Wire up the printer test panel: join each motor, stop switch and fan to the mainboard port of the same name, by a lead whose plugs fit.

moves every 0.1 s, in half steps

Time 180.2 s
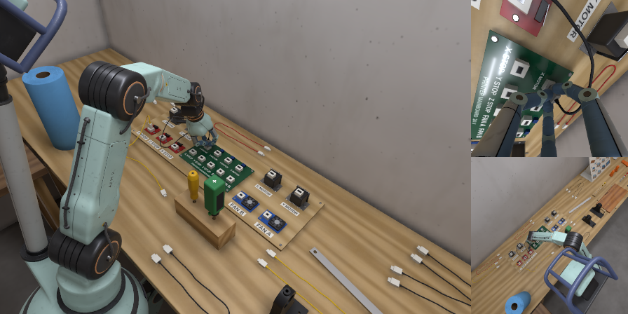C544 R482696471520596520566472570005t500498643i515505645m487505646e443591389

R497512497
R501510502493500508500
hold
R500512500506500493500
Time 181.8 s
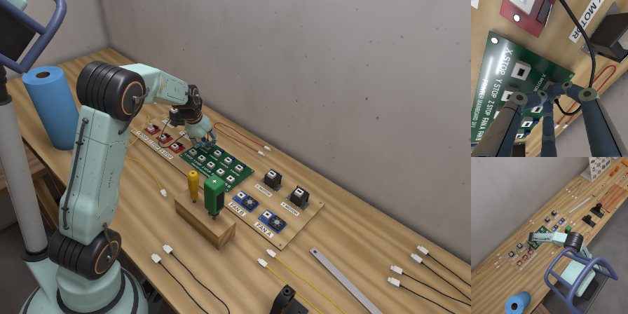C544 R481697471523595523565468569005t500499643i515505645m487505645e442591388

R505508506488500512500
R504510505497500503500
R500512500512500488500
R500512500507500492500
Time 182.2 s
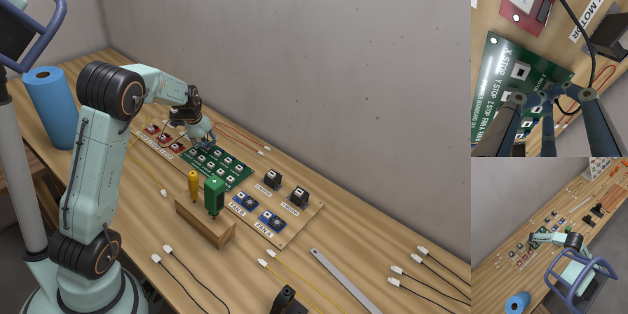C544 R481697471524594524564467569005t500498643i515505645m487504645e442591388

R503510503495500504500
hold
hold
hold
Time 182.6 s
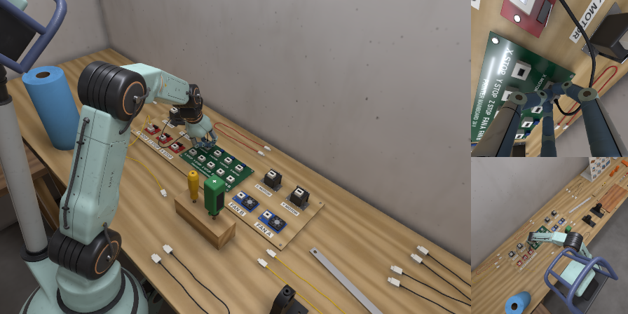C544 R481697471522595521565470569005t500498643i515505645m487504645e442591389

R504510505494500505500
R504510505493500508500
R504512505497500503500
R503510501505500496500
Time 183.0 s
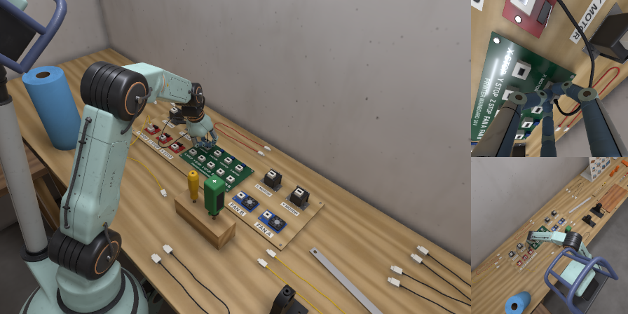C544 R482697471519596519566473570005t500498643i515504645m487504645e443592390

R501506502
R502502504
R503498503
R503496503
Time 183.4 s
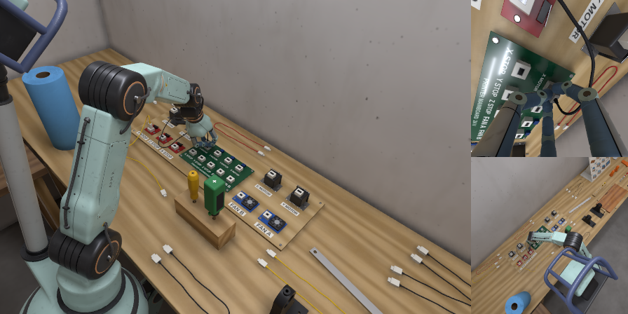C544 R482697471521596520566471570005t500498643i515504645m487504645e442591389

R501496502
R501496502
hold
hold
R500500500
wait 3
Rt500509494i480492489m521492488
R500498500t500500498i488497494m512497493
Rt500487503i499503500m500504500
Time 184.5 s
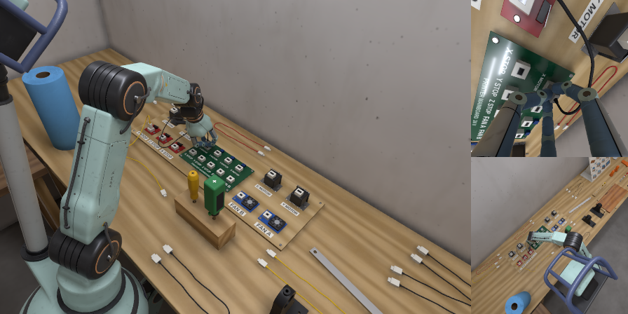C544 R482697471521596520566471570006t500497643i515504645m486504645e442591389

R501498502t500481503i504506501m494507501
R500498500t500481504i505507502m494508502
Rt500490501i504507501m494508501
Rt500497501m497503501
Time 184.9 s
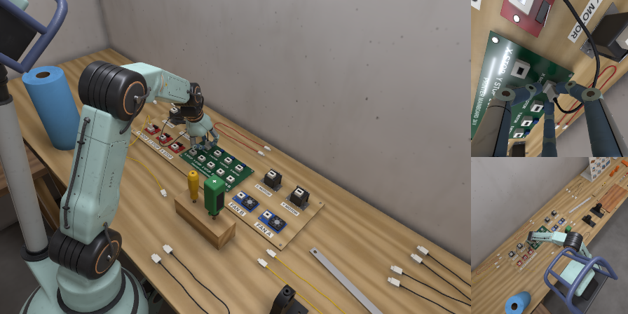C544 R482697471521596521566471570028t500477647i519510646m481511647e442591389

Ri500501500m499500500
Rm501499500
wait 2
R499502498
R496494495
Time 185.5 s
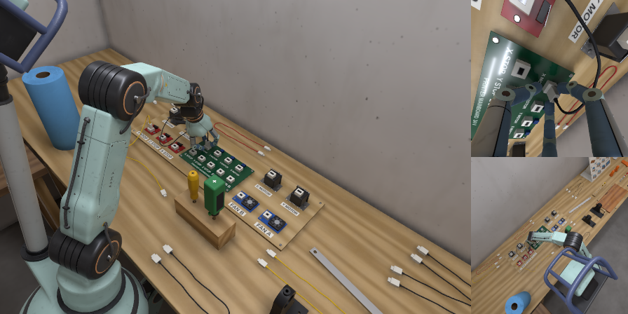C544 R481697471521596520566471570029t500478647i519512646m480511647e442591389

R487476486
R483452483
R491426491
R503420503
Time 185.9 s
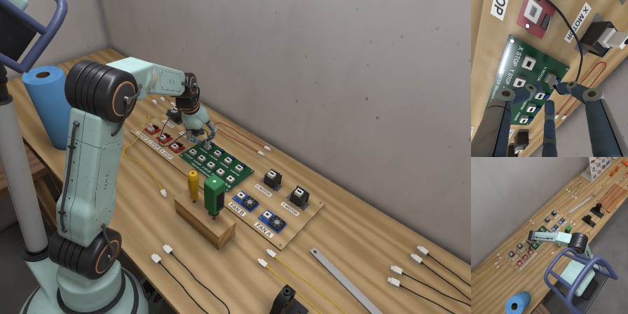C544 R479685469521596521565471570029t500478647i519512646m480511647e440588382

R513438514
R517462517
R510484511
hold
